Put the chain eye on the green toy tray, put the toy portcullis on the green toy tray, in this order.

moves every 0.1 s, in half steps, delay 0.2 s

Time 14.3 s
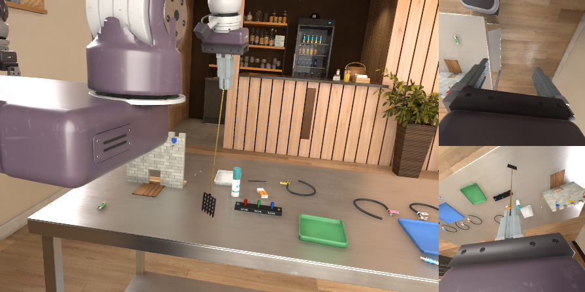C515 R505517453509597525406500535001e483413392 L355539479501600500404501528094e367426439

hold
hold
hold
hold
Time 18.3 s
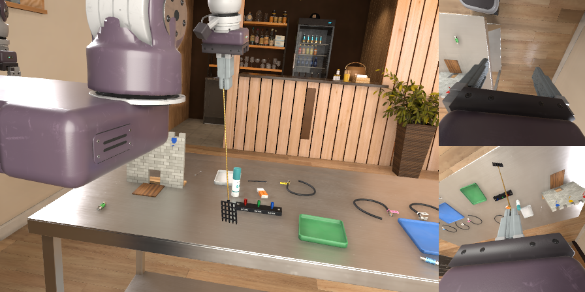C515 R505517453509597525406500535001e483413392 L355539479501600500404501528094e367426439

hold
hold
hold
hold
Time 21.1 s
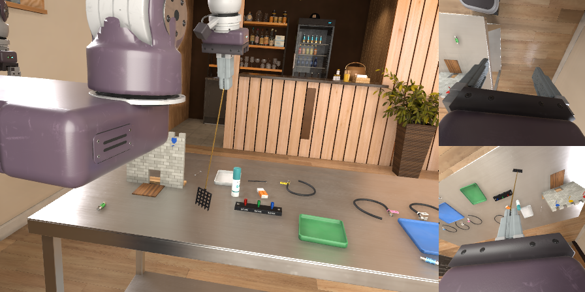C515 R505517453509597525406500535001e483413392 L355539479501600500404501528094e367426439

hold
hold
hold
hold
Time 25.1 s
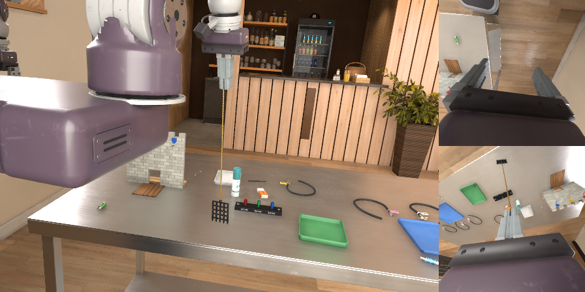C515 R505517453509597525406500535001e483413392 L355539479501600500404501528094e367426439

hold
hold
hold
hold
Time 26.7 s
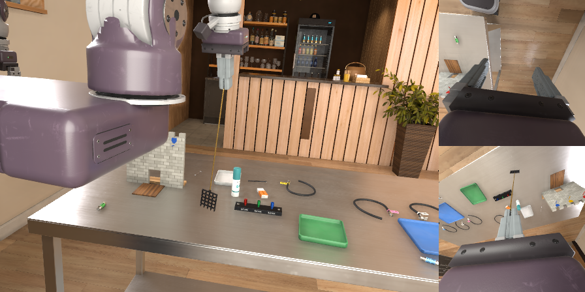C515 R505517453509597525406500535001e483413392 L355539479501600500404501528094e367426439

hold
hold
hold
hold
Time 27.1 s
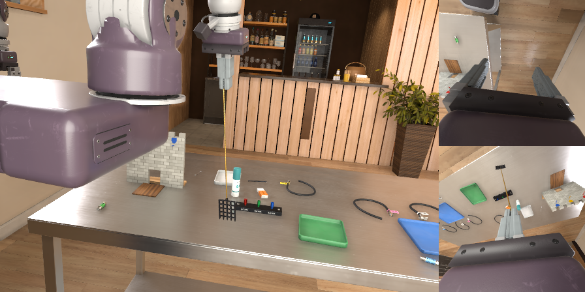C515 R505517453509597525406500535001e483413392 L355539479501600500404501528094e367426439

hold
hold
hold
hold
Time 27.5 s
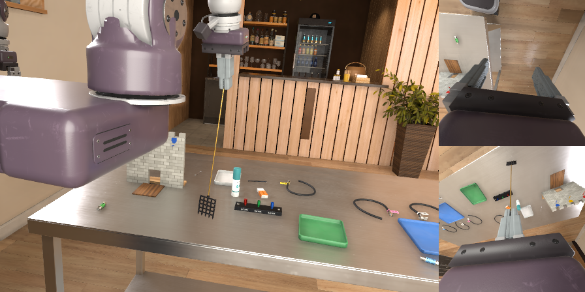C515 R505517453509597525406500535001e483413392 L355539479501600500404501528094e367426439

hold
hold
hold
hold
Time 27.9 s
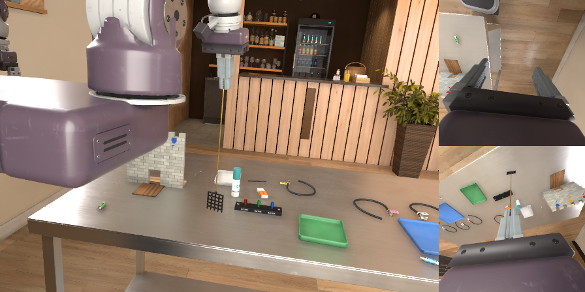C515 R505517453509597525406500535001e483413392 L355539479501600500404501528094e367426439

hold
hold
hold
hold
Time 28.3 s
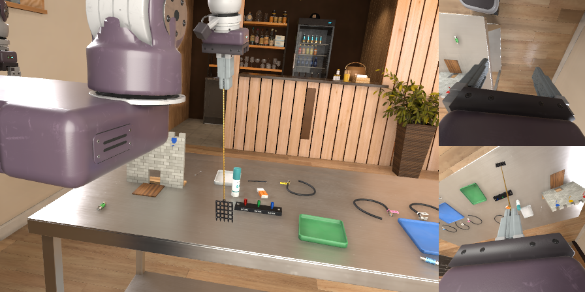C515 R505517453509597525406500535001e483413392 L355539479501600500404501528094e367426439

hold
hold
hold
hold
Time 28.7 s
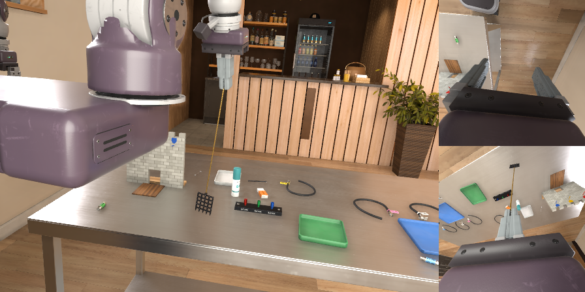C515 R505517453509597525406500535001e483413392 L355539479501600500404501528094e367426439

hold
hold
hold
hold
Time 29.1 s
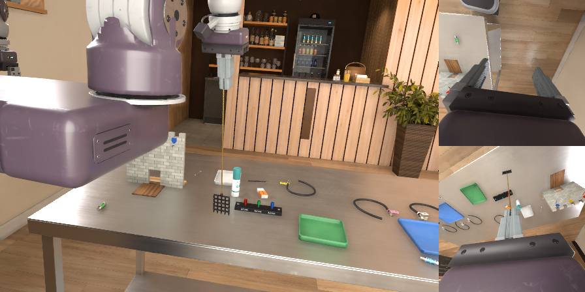C515 R505517453509597525406500535001e483413392 L355539479501600500404501528094e367426439

hold
hold
hold
hold
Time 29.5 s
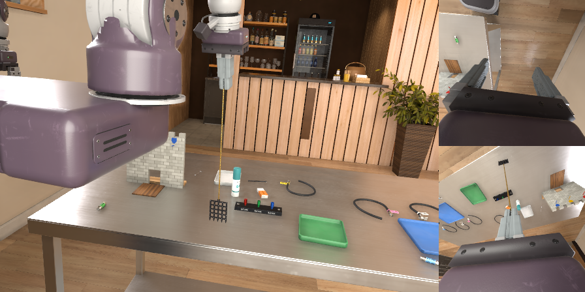C515 R505517453509597525406500535001e483413392 L355539479501600500404501528094e367426439

hold
hold
hold
hold
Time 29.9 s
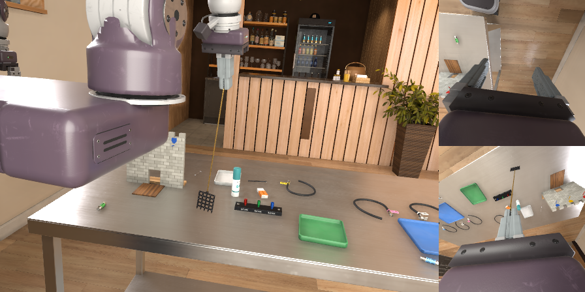C515 R505517453509597525406500535001e483413392 L355539479501600500404501528094e367426439

hold
hold
hold
hold
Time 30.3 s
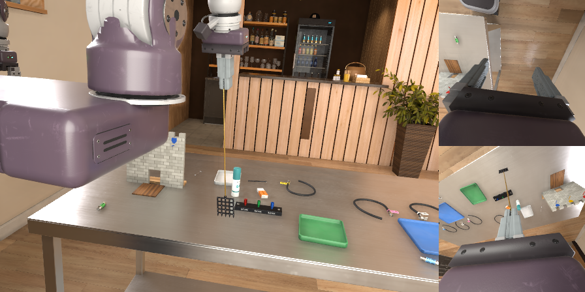C515 R505517453509597525406500535001e483413392 L355539479501600500404501528094e367426439

hold
hold
hold
hold
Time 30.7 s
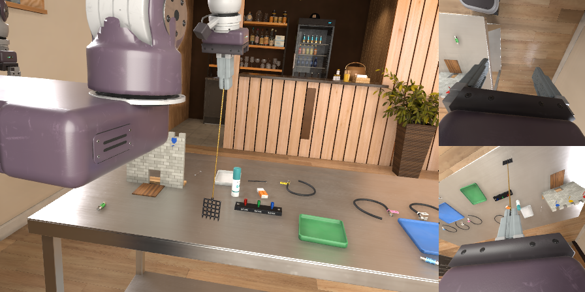C515 R505517453509597525406500535001e483413392 L355539479501600500404501528094e367426439

hold
hold
hold
R503518501
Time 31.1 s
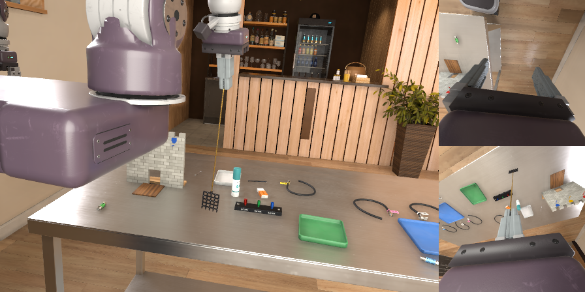C515 R505517453509597525406500535001e483413392 L355539479501600500404501528094e367426439

R505540509
R515554514500502500500
R528558514500504500500
R552542511500510500500
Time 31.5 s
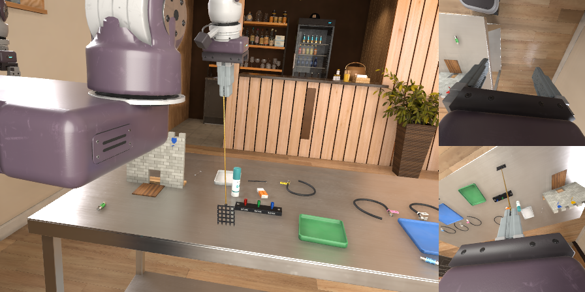C515 R506523455509597524407500535001e484415396 L355539479501600500404501528094e367426439

R576520507502518499500
R589510503502522499500
R591508503499520498500
R592508504499520498500
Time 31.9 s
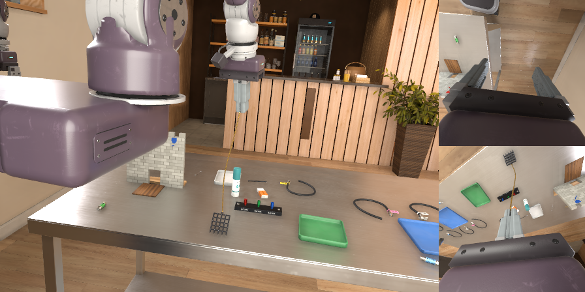C515 R519531458511597523410499545001e492421404 L355539479501600500404501528094e367426439

R590512507501520497500
R582526506501520497500
R568544504501516497500
R547564502499510498500
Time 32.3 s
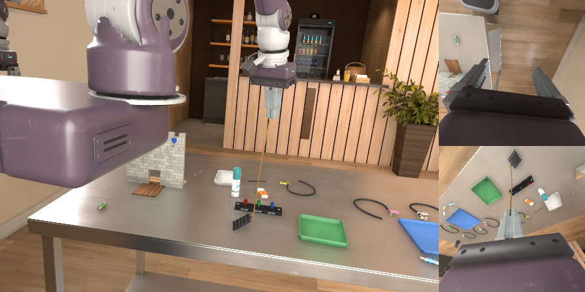C515 R538534459514597521418500557001e502426408 L355539479501600500404501528094e367426439

R529578499500506500500
R536582493502508499500
R550582486501510497500
R564578482501514497500
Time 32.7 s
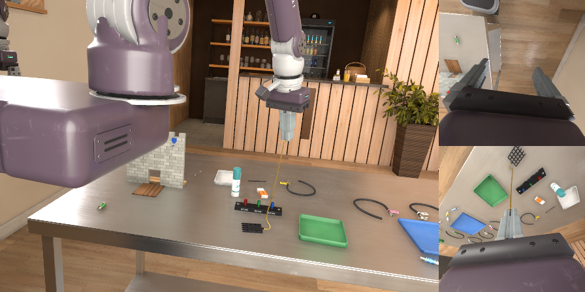C515 R548549460515597520423499563001e511437414 L355539479501600500404501528094e367426439

R571578480501516497500
R562584478502514499500
R546592479500510500500
R527600479499508498500
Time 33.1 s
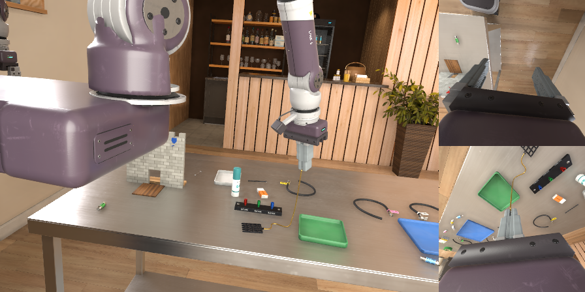C515 R562567456518597518429500571001e522452417 L355539479501600500404501528094e367426439

R514602485501506497500
R509596501501502497500
R508582518501498497500
R505566523501496497500
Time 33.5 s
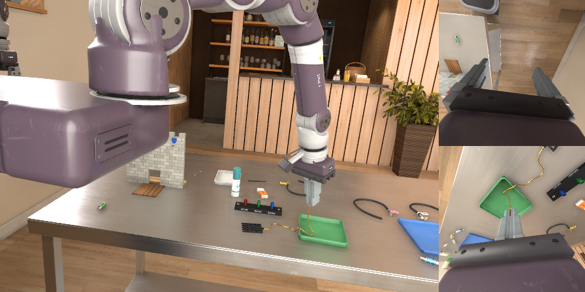C515 R568589453518597517433499574001e530471419 L355539479501600500404501528094e367426439

R504550520
R502534512502498499500
R499526504
R500514500
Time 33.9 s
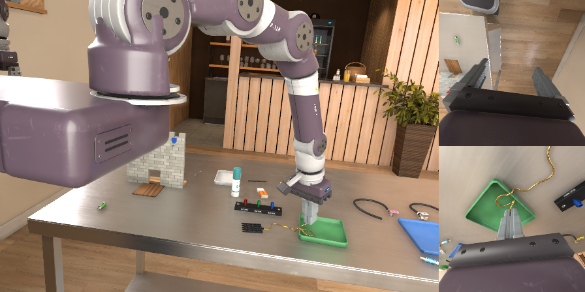C515 R569603458519597517432500573001e531488421 L355539479501600500404501528094e367426439

hold
hold
hold
hold
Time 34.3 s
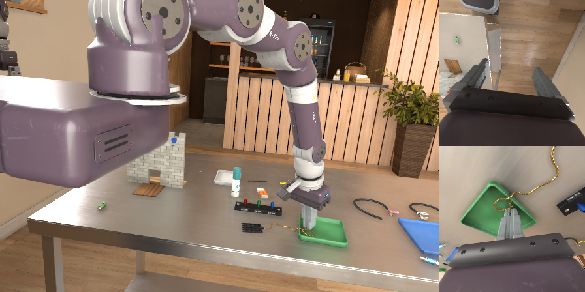C515 R569606458519597518431500573001e531492421 L355539479501600500404501528094e367426439

R497498499
R496496499
hold
hold
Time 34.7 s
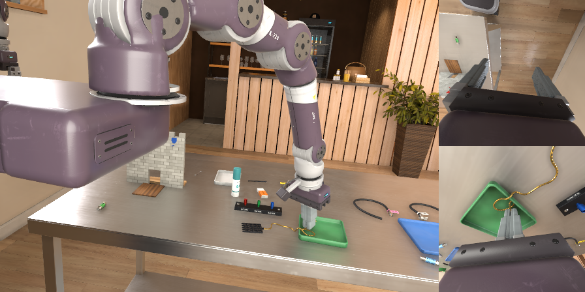C515 R569606458519597518431500573001e531492421 L355539479501600500404501528094e367426439

hold
hold
hold
hold
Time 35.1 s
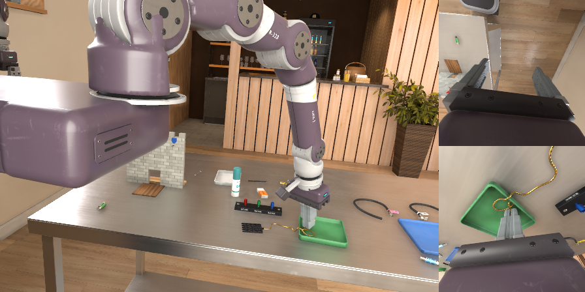C515 R569606459519597518431500573001e531492422 L355539479501600500404501528094e367426439

hold
hold
hold
hold
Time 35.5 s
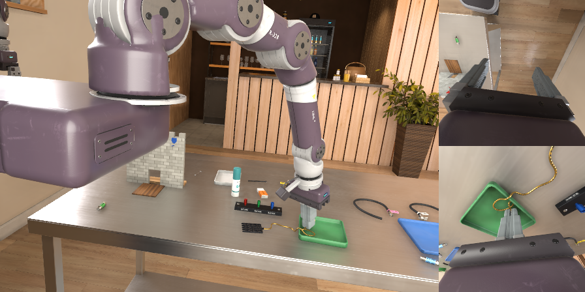C515 R569606459519597518431500573001e531492422 L355539479501600500404501528094e367426439

hold
hold
hold
hold
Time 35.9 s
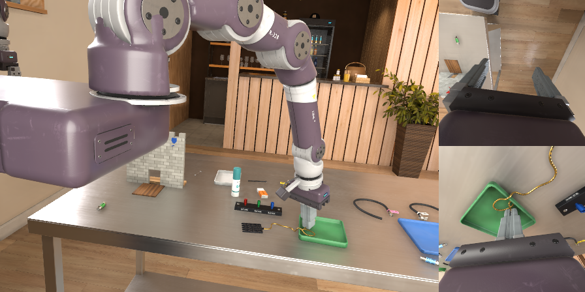C515 R569606459519597518431500573001e531492422 L355539479501600500404501528094e367426439

hold
hold
R499498498500500500513
hold
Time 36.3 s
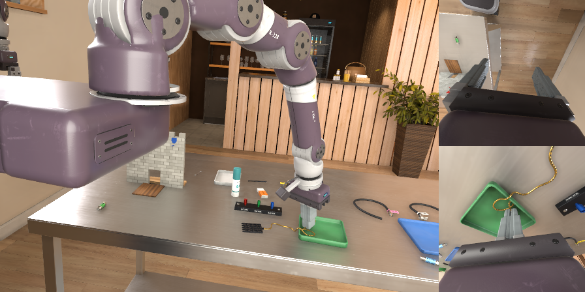C515 R569606459519597518431500573001e531492422 L355539479501600500404501528094e367426439

hold
hold
R499496498500500500503
R499482498
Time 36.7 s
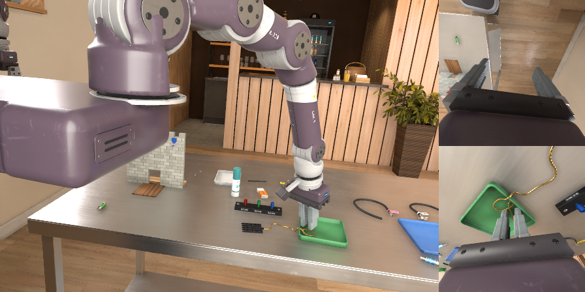C515 R569606459519597518431500573014e531492422 L355539479501600500404501528094e367426439

R497462499500500500507
R489446497500504500500
R477440495498510501507
R462456493499520503500
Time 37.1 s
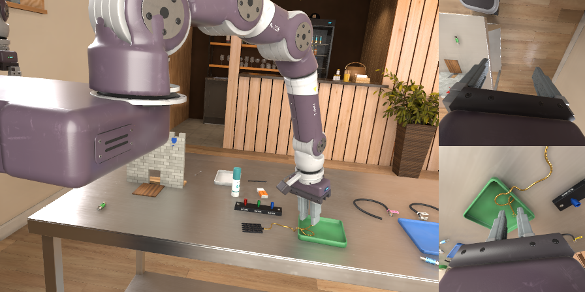C515 R568600459519597518432500573024e531488422 L355539479501600500404501528094e367426439

R449476493499532503508
R441490492497536505500
R438494490497536505507
R436500489497536503500
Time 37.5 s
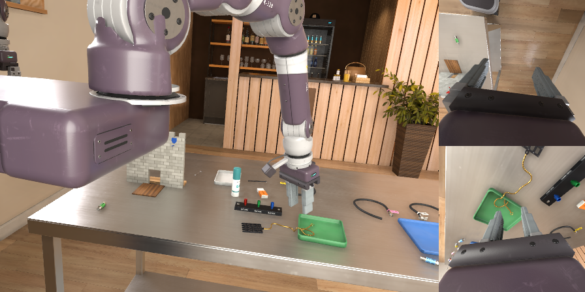C515 R560593458520597514446499584039e526477424 L355539479501600500404501528094e367426439

R436502489499536503508
R436504489499538504500
R436506489497538505507
R436510489497536505500
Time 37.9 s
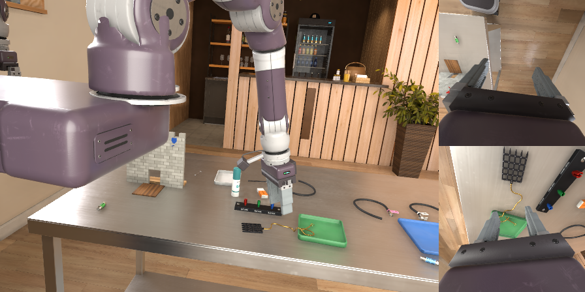C515 R546593456520598507470499596054e517475425 L355539479501600500404501528094e367426439

R439510492499534504500
R451508492499526504500
R468504493499518503500
R484502495
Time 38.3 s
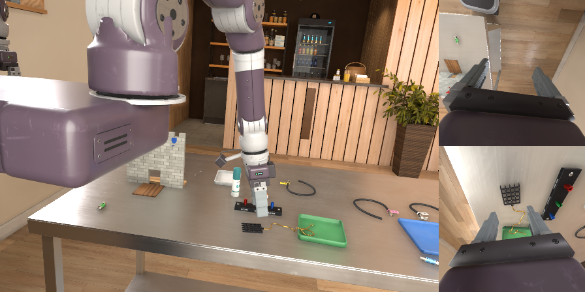C515 R532595455519598501496500600061e508476427 L355539479501600500404501528094e367426439

R495500497501502502503
hold
hold
hold
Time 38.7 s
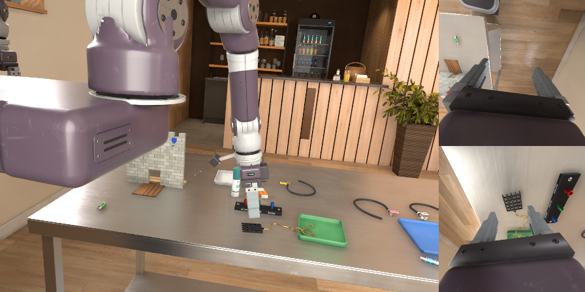C515 R529596454517598500502500600064e505476428 L355539479501600500404501528094e367426439

hold
R504512501500498500500
R508528504500498500497
R508538504500496500500
R508538504502496499497
